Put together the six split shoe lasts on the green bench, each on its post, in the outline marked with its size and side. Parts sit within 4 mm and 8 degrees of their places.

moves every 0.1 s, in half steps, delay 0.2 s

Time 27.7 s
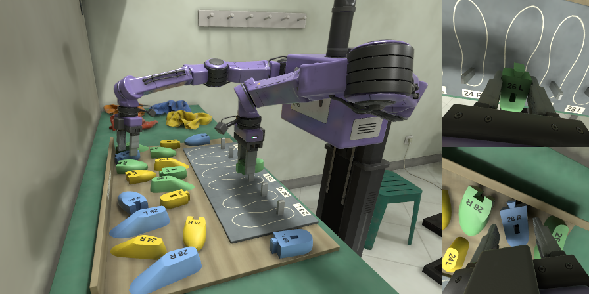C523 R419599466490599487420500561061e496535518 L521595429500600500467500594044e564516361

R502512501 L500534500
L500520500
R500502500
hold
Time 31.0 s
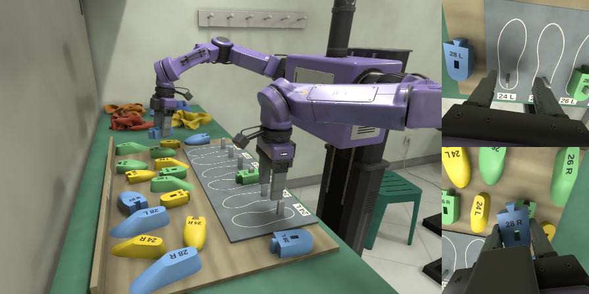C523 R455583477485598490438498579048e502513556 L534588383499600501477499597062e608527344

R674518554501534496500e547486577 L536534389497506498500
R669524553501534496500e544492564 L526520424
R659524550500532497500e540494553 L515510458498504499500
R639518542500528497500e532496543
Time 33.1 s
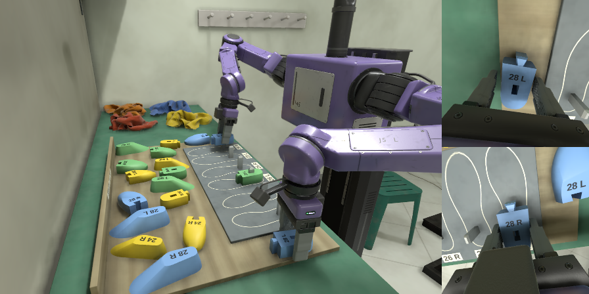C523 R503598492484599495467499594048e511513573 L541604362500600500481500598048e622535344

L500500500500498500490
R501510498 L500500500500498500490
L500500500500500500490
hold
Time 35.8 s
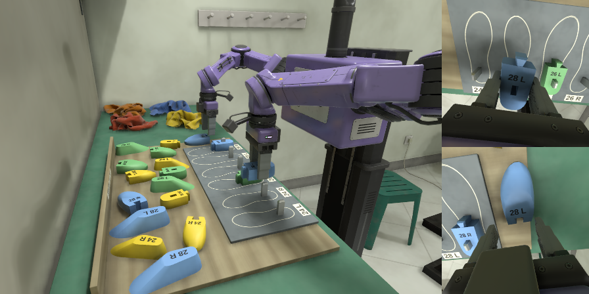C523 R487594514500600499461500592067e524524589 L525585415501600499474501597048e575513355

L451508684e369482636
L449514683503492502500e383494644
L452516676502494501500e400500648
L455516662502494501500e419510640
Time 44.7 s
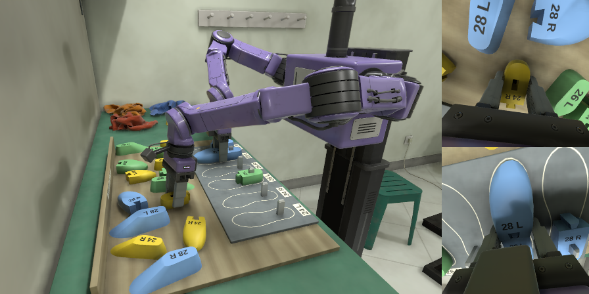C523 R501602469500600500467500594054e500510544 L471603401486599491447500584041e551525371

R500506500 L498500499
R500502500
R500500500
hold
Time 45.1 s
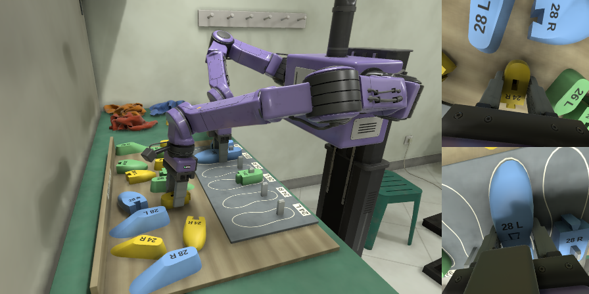C523 R501602469500600500467500594054e500510544 L471603401485599491447500585041e551525371

hold
hold
R502500501500500500510
hold
hold
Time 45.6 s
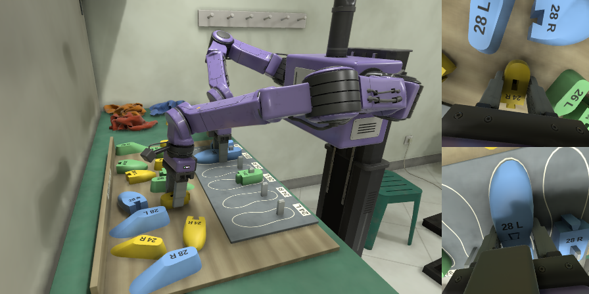C523 R501602469500600500467500594064e500509544 L471603401486599491447500584041e551525371

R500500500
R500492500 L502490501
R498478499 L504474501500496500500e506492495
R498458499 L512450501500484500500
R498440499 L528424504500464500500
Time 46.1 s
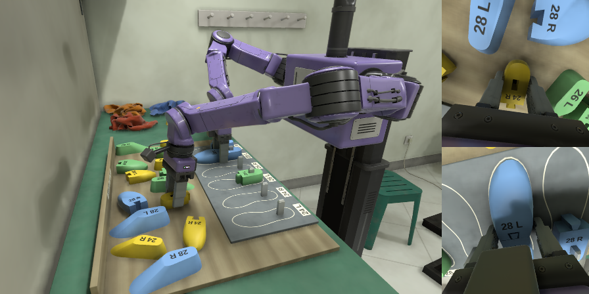C523 R501602469500600500467500594064e500509544 L471603401486599491446500584041e552525371

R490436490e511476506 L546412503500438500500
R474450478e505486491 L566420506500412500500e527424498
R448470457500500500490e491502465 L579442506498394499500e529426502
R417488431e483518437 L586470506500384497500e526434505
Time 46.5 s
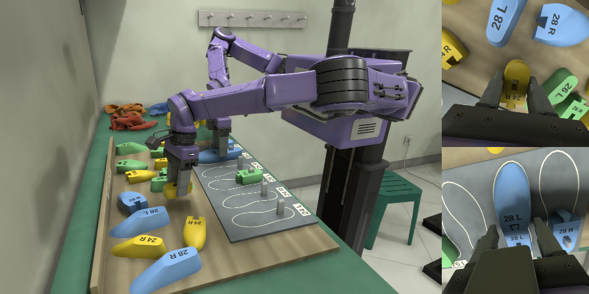C523 R500594468500600500467500594064e502505545 L476591402487598488430499572042e555516370

R393502409500498500500e479532410 L589488506500380497500e525438510
R377514394500498500500e479546390 L591498507501378498500e525440510
R374518392e484556381 L592500508501376498500e527442511
R377518394499498502500e490562379 L594500510501376498500e530444510
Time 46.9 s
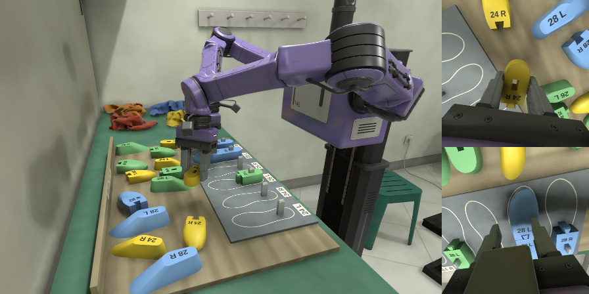C523 R488591457501600501467500594054e499509533 L489586403496599483402499518041e559506370

R397512410499498502500e499558393 L593500511500376497500e533446510
R423508433 L593500511500376497500e535448510
R450504456 L591500513500376497500e539450508
L592500516501376498500e544450506
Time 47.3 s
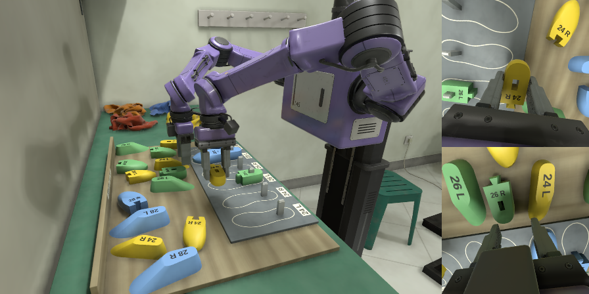C523 R469594442501600501466500594054e498518516 L503586404507599485411499454041e565497372

L592502516500376500500e548452504
L589508516500378500500e550454504
L587512515500380497500e550460504
L580514514501386498500
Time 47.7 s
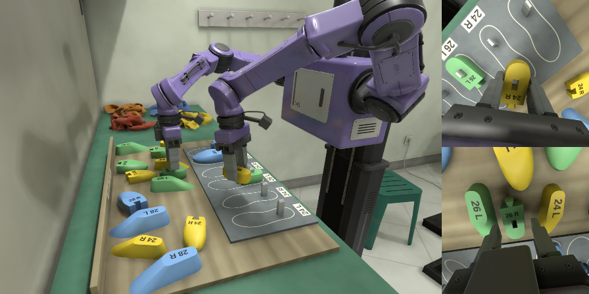C523 R465594438501600501465500594054e499520512 L517586407515599493459500409041e572489372

L567510512501404498500
L549506508500428500500
R500498500 L532502507500454500500
hold
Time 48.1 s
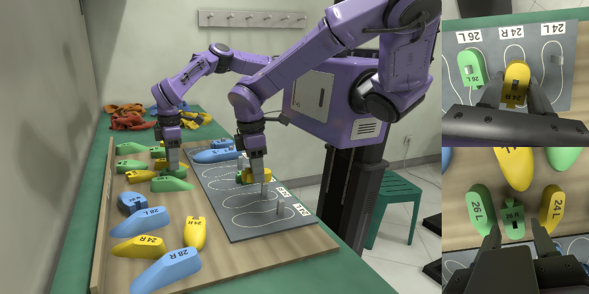C523 R465594438500600500465500594054e499520512 L529588409516599503518500402041e579483374

hold
hold
hold
R501508498500498500500 L501506498501502498500
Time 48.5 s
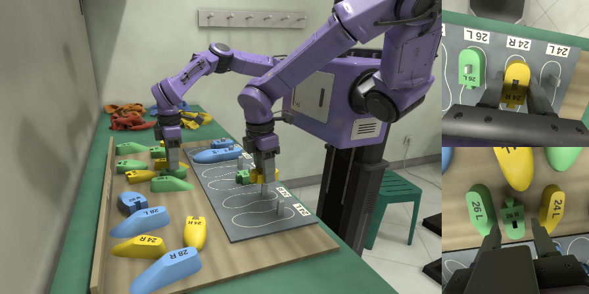C523 R465594438500600500465500594054e499520512 L532588409516599505532500405041e581482374

R504516498499498502500 L501512498
R504522498 L500520500
R501524498 L500524500
R500526500 L500534500e477514497
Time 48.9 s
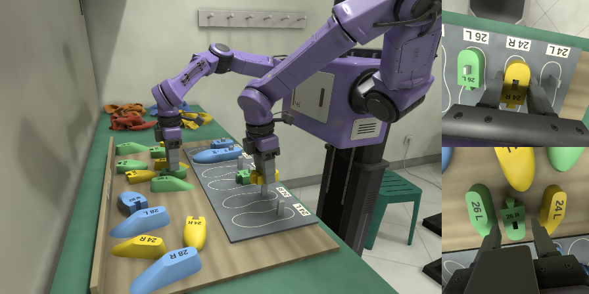C523 R465596437500600500465500594054e499521512 L532590409517598506531500405041e580483374

R500530500 L500542500e472518496
R500528500 L500546500e471520498
R500524500 L500544500e472518501
R500518500 L500538500e476516502
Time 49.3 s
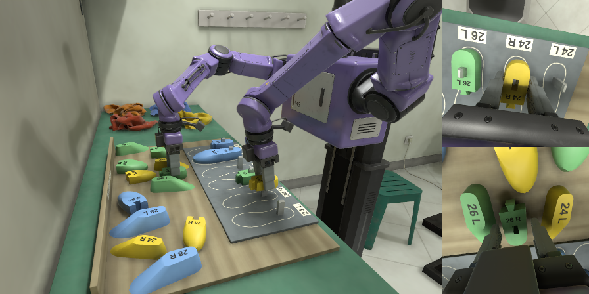C523 R465600437500600500465500593054e498523511 L532596409517598506531500405041e576485374

R500510500500500500460 L502530501
R500504500500500500460 L503520500
R500500500500500500460
R500500500500500500490
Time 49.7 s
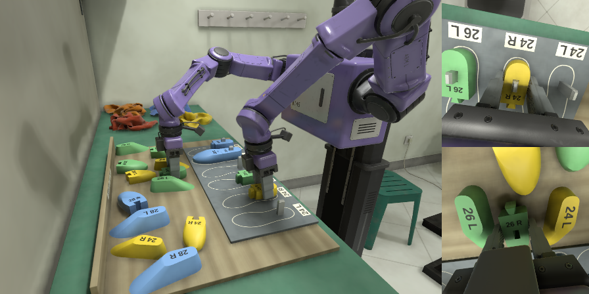C523 R465602437500600500465500594044e498524511 L532601409517598506531500405041e573487374

R500500500500500500490
R500500500500500500490
hold
L500502500
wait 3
L500502500500500500510
hold
hold
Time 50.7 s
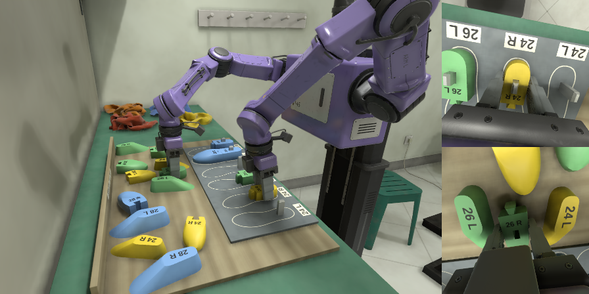C523 R465602437500600500465500594044e498524511 L532601409516598506531500405043e573487374

hold
R500490500 L500492500
R502472501 L502476501
R515444504 L498458499501498498500
R535416510e504446531 L497444498501496498500
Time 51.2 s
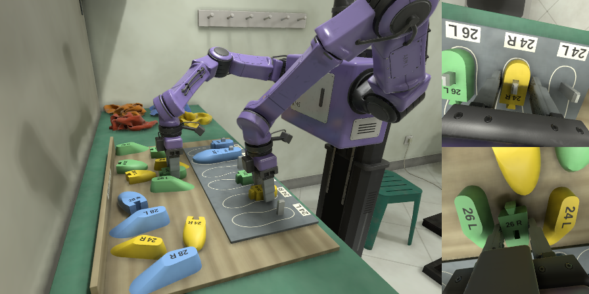C523 R465601437500600500465500593044e498523511 L532601409516598506531500405051e573487374

R574408519e506430551 L481444485500484500500
R615420531e509422563 L458458470500464500500
R651448541e514422567 L425476447498440499509e491508498
R674478546501502498500e519430560 L392492427498416499500e470520500
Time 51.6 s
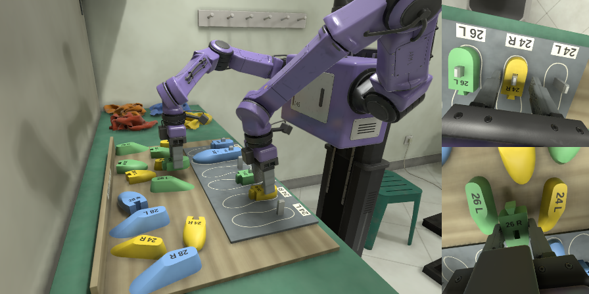C523 R471590439499600499465500594044e499513518 L531593408516598507535501406051e578484374

R683500548e520442546 L372504411498400499500
R680510549e521450532 L359516401500390500500
R658512544e520458520 L358520400499390502500
R623508534e515468509 L362520403499394502500
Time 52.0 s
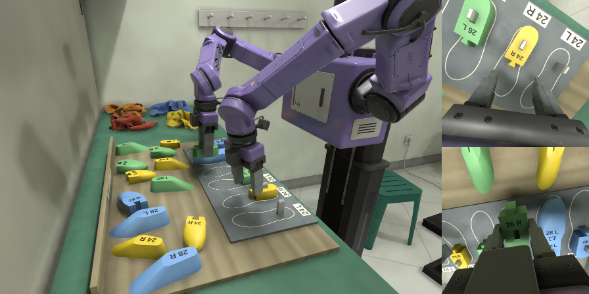C523 R497586445499600499465500594044e502503526 L515592397513598513572500431060e572488374

R578506523501502498500 L381516418499410502500
R541502512 L411510439499432502500
L442506460499456502500
L470502480
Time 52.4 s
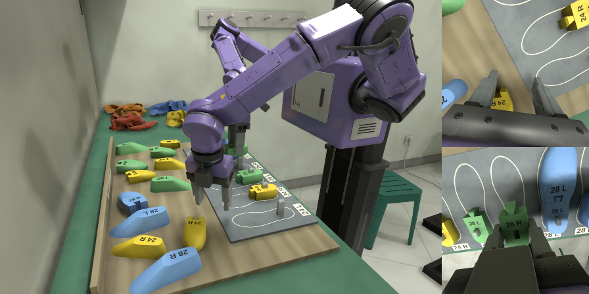C523 R516587451499600500466500594044e504498527 L494594383505598518598499479060e561496375

R504500501 L488500493499490502500
L497500498
hold
hold
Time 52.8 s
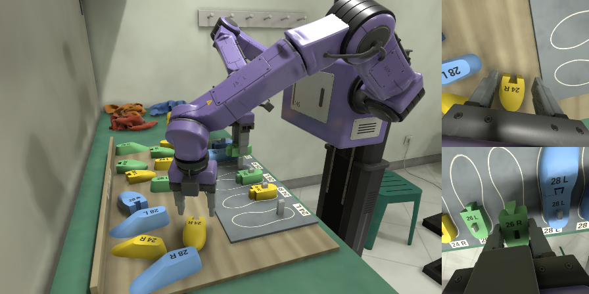C523 R517587451499600500466500594044e504498527 L489595379502598518600499493060e560498376

R500506500500502500500 L500510500499500502500
R501512498500504497500 L499522502
R501520498 L499536502
R498526499 L497544500
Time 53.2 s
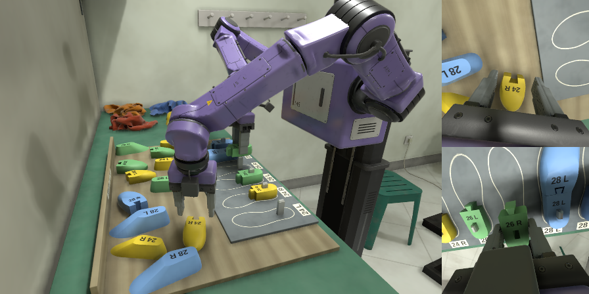C523 R517588451500600500467500595044e504498527 L489597379501598517600500493060e559498376

R498534499500502500500 L498540499
R500542500e490522487 L500532500
R500548500 L500520500
R500548500 L500512500499500502460
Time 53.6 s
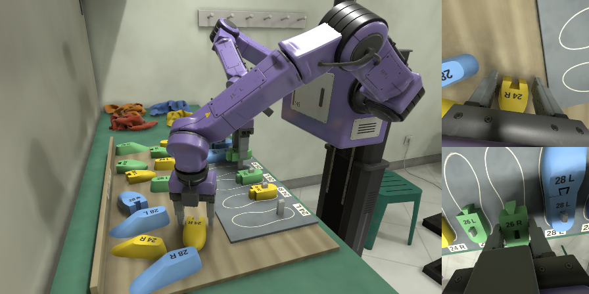C523 R517593451500600500468500595044e503500525 L488603379501598517600500493060e557501376

R500542500 L500506500499500502460
R500532500 L500500500500500500460
R500520500 L500500500500500500490
L500500500500500500490
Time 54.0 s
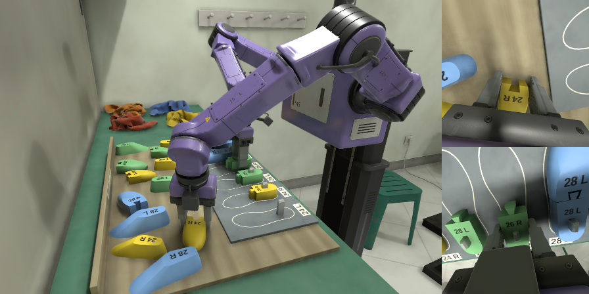C523 R517599451500600500468500595044e502504523 L488604379501599517600500493046e557502376

L500500500500500500490
hold
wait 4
R500504500500500500510
hold
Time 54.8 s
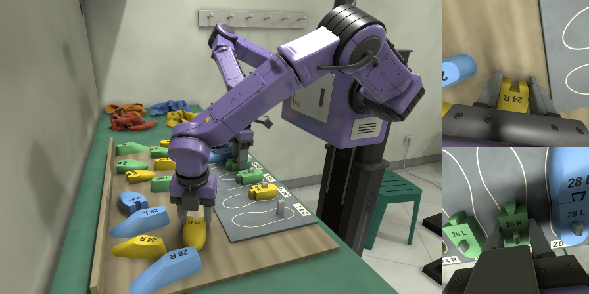C523 R517600451500600500469500595044e502504522 L488604379501599517600500493046e557502376

hold
hold
R500490500 L502492501
R500474500 L503478502499502502500
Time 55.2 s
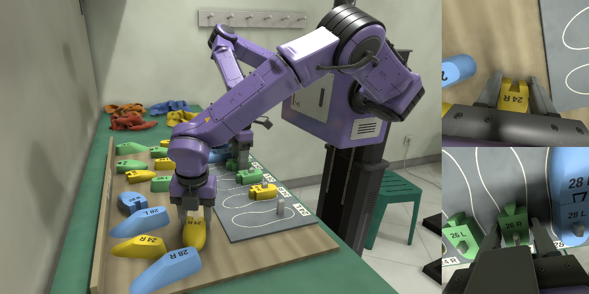C523 R517601451500600500469500595054e502504522 L488604379501599517600500493046e557502376

R496452502e507482521 L516456512499514502500
R488432506e508476532 L535436527500532500500
R462428513e506482545 L562430548498556499500
R429438523500498500500e500492556 L587442567498580499500e559444493
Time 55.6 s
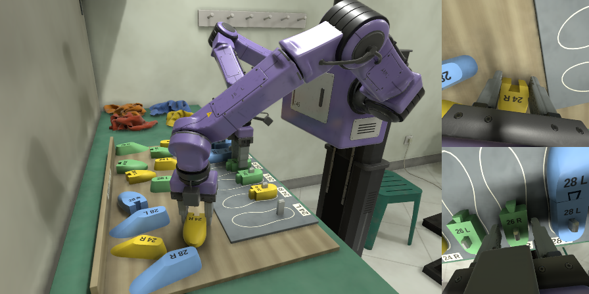C523 R516594451500600500468500595054e503502525 L491597381502599517599501484046e560498376

R392460535500498500509e492510562 L607464583498600499500e560452488
R363480543e488524564 L617488591500612497500
R342492550500498500500e486534557 L617502594500614497500
R333498552e485540549 L614508588500608497500
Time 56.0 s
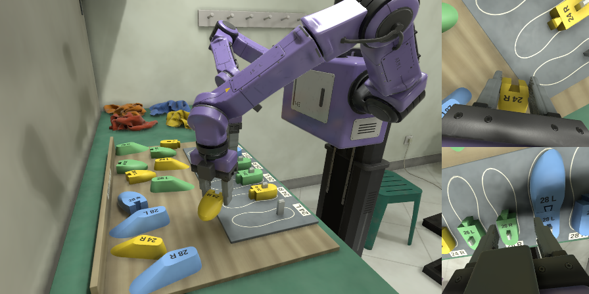C523 R500587456500600500468500595063e502502534 L507592394510599512578500437046e569490375

R330504556502496501500e485544536 L596508575501592498500
R330514556e483548522 L573504556501570498500
R330528556e481552508 L547502537501546498500
R329540554502498501500e479560494
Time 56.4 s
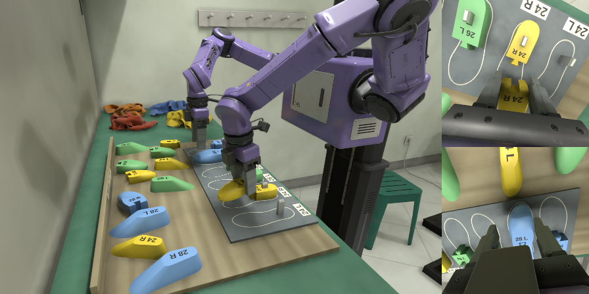C523 R473588464501600500466500594063e500509541 L522593405515599506540500408046e573487374

R331544554
R341538551
R366526543500498503500
R401514530
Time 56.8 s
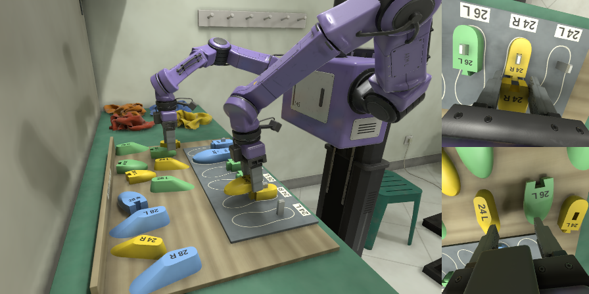C523 R450593472501600500465500594063e497518539 L524593407516599505533500406046e574486374

R438506518
hold
hold
hold
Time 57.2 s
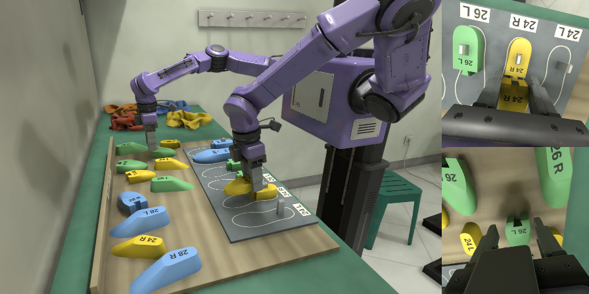C523 R437595476501600500465500594063e495522534 L524593407516599505533500406046e574486374

R500500500500500500500
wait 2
R501510498500502500500 L503504500500502500500
R503520500499504502500 L503510500
R503536500 L503518500
R502546501e496524502 L500524500
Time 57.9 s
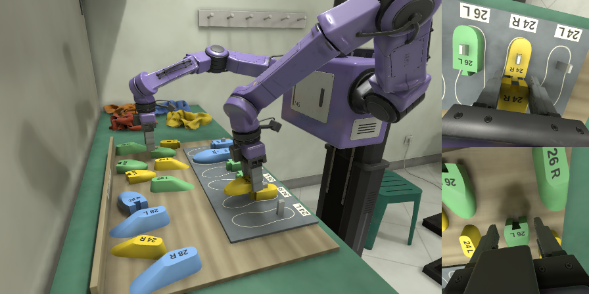C523 R437596476500600500465500594063e495523534 L524593407516599505533500405046e574487374

R502544501e496524499 L500528500
R500536500e497520498 L499532502
R500520500500500500500e498512499 L500534500
R501512498500500500460 L500536500
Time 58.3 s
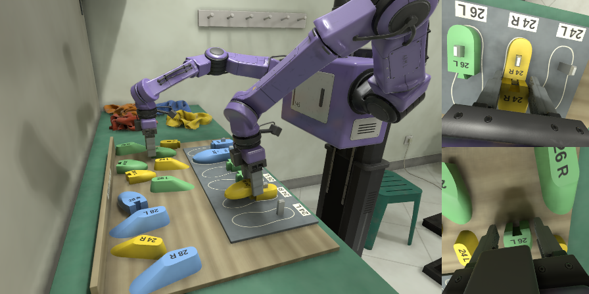C523 R437603476500600500466500594063e495526534 L524597407516599505532500405046e571488374

R500504500500500500460 L500530500
R500500500500500500460 L500522500
R500500500500500500490 L500514500
R500500500500500500490
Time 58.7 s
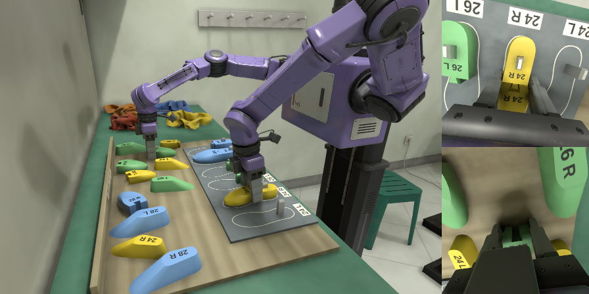C523 R437604476500600500466500594049e495527534 L524602407516599505532500405046e569490374

R498500499500500500490 L500508500
L502504501
L502502501
hold
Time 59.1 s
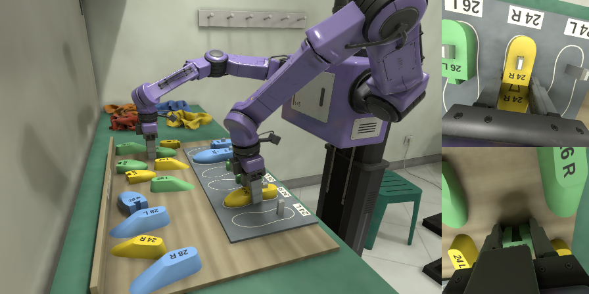C523 R438604476500600500466500594049e495527534 L524602407516599505532500405046e569490375

hold
hold
L502502501500500500511
hold
hold
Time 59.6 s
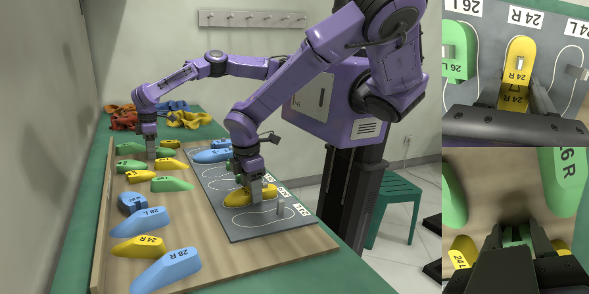C523 R437604476500600500466500594049e495527534 L524602407516599505532500405054e569490375

hold
R501492498500498500500 L500490500
R504476498500496500500 L500474500
R515452491500484500500 L498452496
R532428482500466500500 L492436491499502502500
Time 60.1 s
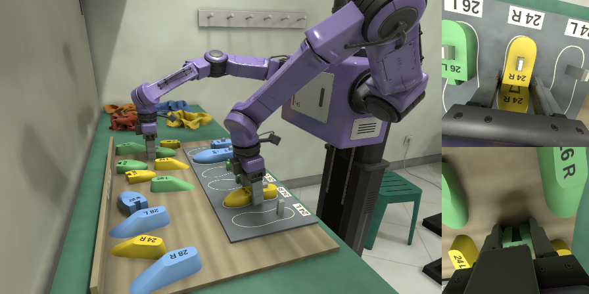C523 R437603476500600500465500594049e495526534 L524601407516599505532500405057e569489375

R555422469500440500500e507464518 L473438476499506502500e527488491
R576432455500416500500e507472518 L443454453499514504500e507508485
R589456445501398498500e503486512 L411476426499522507494e484532478
R596478438501388498500e502496504 L379490401498530509500e466548479
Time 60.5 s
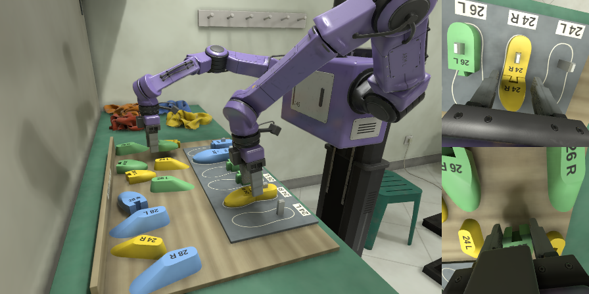C523 R444592472499600500442500582049e496521537 L521592404515599504530500405057e574487374

R600490436501384498500e500502497 L361498385497532510500e452562480
R605496437501382498500e499508492 L352500378497534513500e443572486
R605498437500382500500e497510485 L350506376497536513500e435582493
R605500437500382500500e496514479 L349514375499536514500e426596504
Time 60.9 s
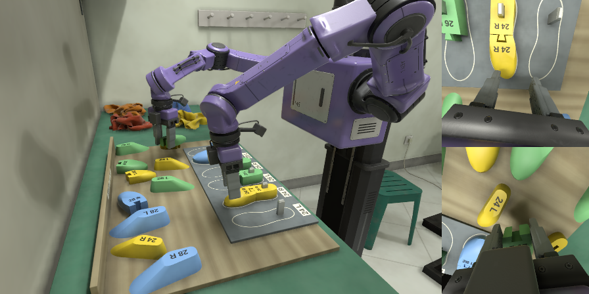C523 R459590462500600500406500533049e496520537 L501590388511599502514500401051e567496371

R602500437500384500500e495516474 L355520380499536514500e421606514
R597500441500390500500e496518469 L363522389499532514500e418614527
R595500442501392498500e497518465 L381518402499528512500e421620543
R597498444500392500500e498518460 L408512426498522509500
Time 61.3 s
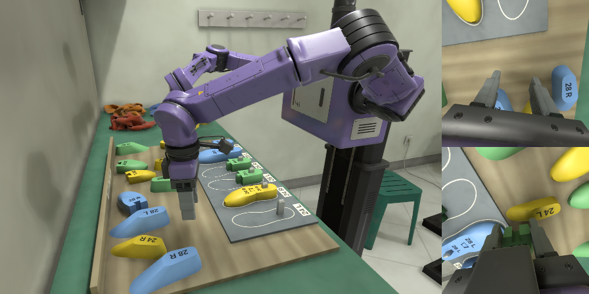C523 R474590453500600500403500478049e495523533 L480592371505600501497501400051e555511372

R599498440500388500500e499522456 L436508448499516507500
R603500439500384500500e500524447 L464504472
R603502439500382500500e503528441
R605508437500382500500e505532438
